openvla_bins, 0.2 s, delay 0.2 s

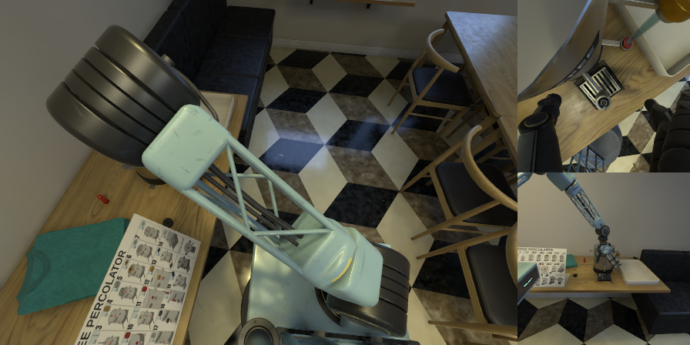R -301 -88 944, -5 37 93, 75 -60 28, 150, tips 0 -88 177, 30 125 157, 0 85 179, -30 125 157. Base. Camera 925, 0 -51 -86

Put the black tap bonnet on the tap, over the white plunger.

133 126 114 128 128 128 255 128 129 128 128 128 128 128 126 128 128 128 128 128 128 128
